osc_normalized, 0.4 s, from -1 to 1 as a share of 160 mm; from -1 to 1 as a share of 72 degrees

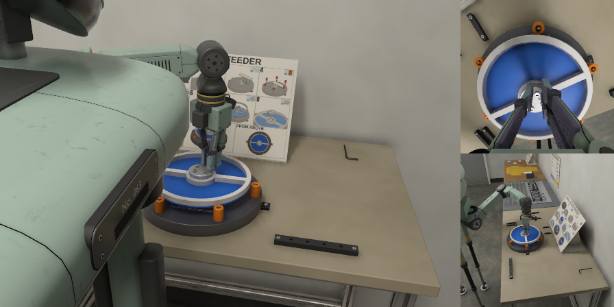R 642 -116 101, 0 0 -100, -45 -89 0, 14. Base. Camera -261 -306 589, 88 14 -45, 17 -98 4

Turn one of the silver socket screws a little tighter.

[0.006, 0.015, 0.001, -0.001, 0.000, 0.350, 0.77, 0.000, 0.000, 0.000]
